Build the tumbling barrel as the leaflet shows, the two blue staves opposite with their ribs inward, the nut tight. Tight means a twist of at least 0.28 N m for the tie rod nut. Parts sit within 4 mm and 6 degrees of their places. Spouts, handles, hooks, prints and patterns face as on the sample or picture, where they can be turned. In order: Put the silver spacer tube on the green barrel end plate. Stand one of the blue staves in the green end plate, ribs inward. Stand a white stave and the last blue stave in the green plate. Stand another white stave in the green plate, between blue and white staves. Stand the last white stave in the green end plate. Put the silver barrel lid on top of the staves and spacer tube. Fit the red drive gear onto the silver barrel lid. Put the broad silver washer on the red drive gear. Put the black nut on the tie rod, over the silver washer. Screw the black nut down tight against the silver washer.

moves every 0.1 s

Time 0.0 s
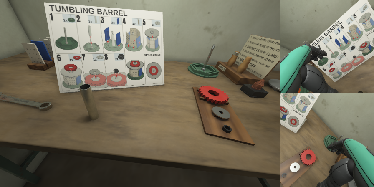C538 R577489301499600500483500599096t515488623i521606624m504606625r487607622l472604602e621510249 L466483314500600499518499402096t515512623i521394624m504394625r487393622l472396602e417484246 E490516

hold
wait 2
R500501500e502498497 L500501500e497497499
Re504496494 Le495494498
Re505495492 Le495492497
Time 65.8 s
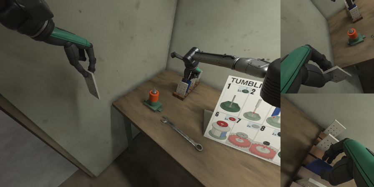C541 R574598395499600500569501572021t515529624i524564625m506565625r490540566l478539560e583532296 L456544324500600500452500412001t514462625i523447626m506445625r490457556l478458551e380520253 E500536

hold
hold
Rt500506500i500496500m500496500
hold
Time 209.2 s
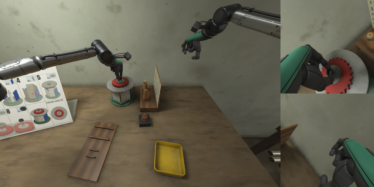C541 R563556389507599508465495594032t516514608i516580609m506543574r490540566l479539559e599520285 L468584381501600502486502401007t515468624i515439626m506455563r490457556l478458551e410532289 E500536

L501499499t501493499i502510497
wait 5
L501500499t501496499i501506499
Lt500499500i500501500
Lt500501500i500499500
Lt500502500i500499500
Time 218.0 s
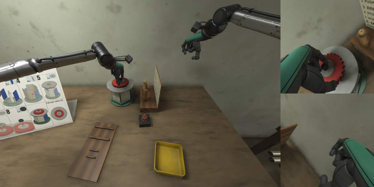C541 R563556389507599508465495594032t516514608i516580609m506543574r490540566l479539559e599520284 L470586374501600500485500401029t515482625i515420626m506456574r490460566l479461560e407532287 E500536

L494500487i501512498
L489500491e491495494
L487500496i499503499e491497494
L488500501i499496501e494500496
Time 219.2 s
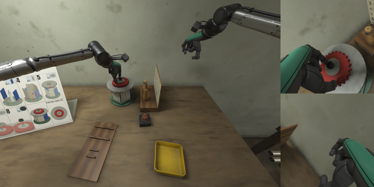C541 R563556389507599508465495594032t516514608i516580609m506543574r490540566l479539559e599520284 L466586377501600500486500401029t515482625i514421626m506456574r490460566l479461560e407532287 E500536

L511499494i501501500
L507499491i501503500
L503500489i501504500
L499500488i500507499
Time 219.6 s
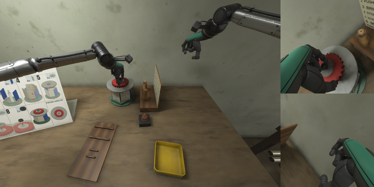C541 R563556389507599508465495594032t516514608i516580609m506543574r490540566l479539559e599520285 L470586374501600500486500401030t515482625i516417626m506456574r490460566l479461560e407531287 E500536

L494500488i500509499
L489499492i499507499
L486500496
L485500501i498503500e494498496
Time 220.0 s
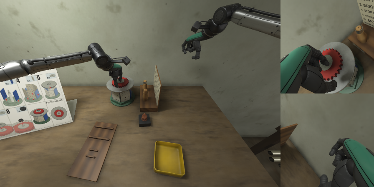C541 R563556389506599508465495594032t516514608i516580609m506543574r490540566l479539559e599520285 L467586370500600500485500401025t515482625i516429625m506456574r490460566l479461560e403532285 E500536

L487500506i499499500e498496498
L492500510i499498501e502499501
L497500511i500497501
L502501510i500496501
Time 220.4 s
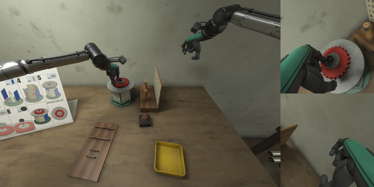C541 R563556389507599508465495594032t516514608i516580609m506543574r490540566l479539559e599520285 L463586373501600500486500401025t515482625i515428625m506456574r490460566l479461560e404532285 E500536

L506499509i500497500
L510500506
L512499503i500497500
L513499499
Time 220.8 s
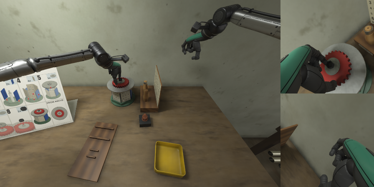C541 R563556389507599508465495594032t516514608i516580609m506543574r490540566l479539559e599520285 L466586377501600500486500401028t515482625i514422626m506456574r490460566l479461560e408532287 E500536

L512500494i501501500
L509500490i502503500
L505500487i502505500
L500500487i501507499
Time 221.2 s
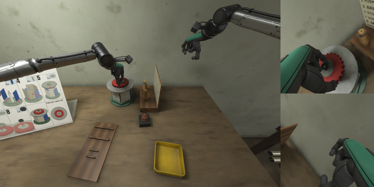C541 R563556389507599508465495594032t516514608i516580609m506543574r490540566l479539559e599520285 L469586374501600500486500401030t515482625i515419626m506456574r490460566l479461560e407532287 E500536

L495500488i500509499
L489500491i500509499
L486500496
L485500501i499502500
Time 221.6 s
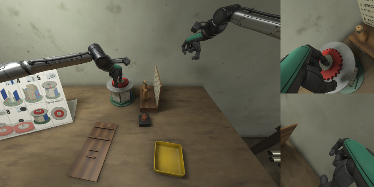C541 R563556389506599508465495594032t516514608i516580609m506543574r490540566l479539559e599520285 L467586371500600500485500401024t515482625i516429625m506456574r490460566l479461560e403532285 E500536

L488501505i499498500
L492501509i499497501
L497500510i499495501e505498504
L503499510i499495501e508496505
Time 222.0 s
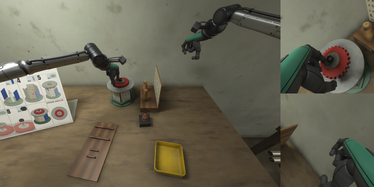C541 R563556389507599508465495594032t516514608i516580609m506543574r490540566l479539559e599520285 L463586374501600500486500401025t515482625i515427625m506456574r490460566l479461560e404532285 E500536

L506499510
L510499507i500495500
L512500503
L509499501
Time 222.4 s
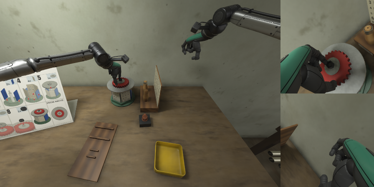C541 R563556389507599508465495594032t516514608i516580609m506543574r490540566l479539559e599520285 L465586377500600500486500401027t515482625i514423626m506456574r490460566l479461560e407532288 E500536

hold
L502500499i501503500
hold
Li501504500
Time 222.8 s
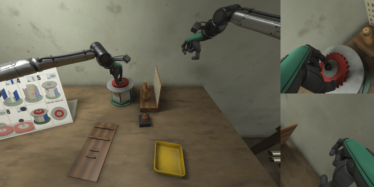C541 R563556389507599508465495594032t516514608i516580609m506543574r490540566l479539559e599520285 L467586377500600500486500401029t515482625i515421626m506456574r490460566l479461560e408532288 E500536

L505500497i501505500
L509500494500500501500i501506500
L508499490i501506499
L504499488i500506499
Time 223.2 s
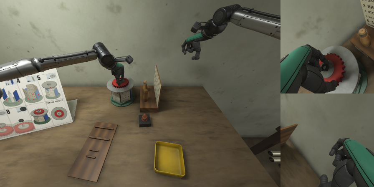C541 R563556389507599508465495594032t516514608i516580609m506543574r490540566l479539559e599520285 L470587375499600500486500401028t515482625i515421626m506456574r490460566l479461560e408531288 E500536

L498499488i500507499
L493499489i500506499
L490499493
L488500497i499502500
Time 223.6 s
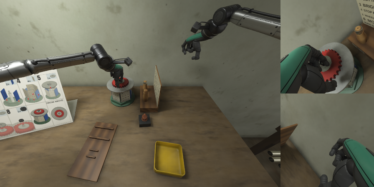C541 R563556389507599508465495593032t516514608i516580609m506543574r490540566l479539559e599520285 L468586371500600500486500401024t515482625i516429624m506456574r490460566l479461560e405531286 E500536

L487500501
L489500505i499498501
L493500509i499496501
L497500511i499494501
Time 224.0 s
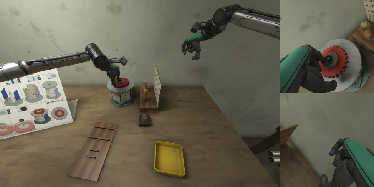C541 R563556389507599508465495594032t516514608i516580609m506543574r490540566l479539559e599520285 L464586373500600500486500401024t515482625i515430625m506456574r490460566l479461560e403532285 E500536

L502500511
L507500510i500493501
L511501508i500493500
L513501504i500494500e509496505
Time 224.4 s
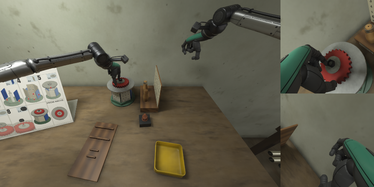C541 R563556389507599508465495594032t516514608i516580609m506543574r490540566l479539559e599520285 L465587377499600500486500401027t515482625i514424626m506456574r490460566l479461560e407532287 E500536

L514499499e507496504
L512499494i501501500
L507499490i501502500
L502499489i501503500
